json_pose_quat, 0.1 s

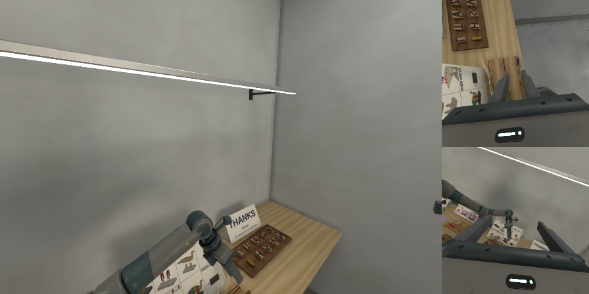R 396 -362 646, 50 86 -7, 85 -48 21, 128. L 671 -25 257, 14 -46 -88, -75 -63 21, 35. Base. Head 3 11. Camera 149 2 834, 98 4 -20, 4 -100 0
{"right": {"position": [0.396, -0.362, 0.646], "rotation": [0.276, -0.592, -0.429, -0.624], "gripper": 0.128}, "left": {"position": [0.671, -0.025, 0.257], "rotation": [0.187, 0.889, -0.387, 0.160], "gripper": 0.035}, "base": [0.000, 0.000, 0.000], "head": [0.045, 0.197]}

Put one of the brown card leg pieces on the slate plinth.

{"right": {"rotation": [0.275, -0.592, -0.430, -0.624]}, "left": {"position": [0.674, -0.014, 0.193], "rotation": [0.106, 0.904, -0.386, 0.147], "gripper": 0.029}}
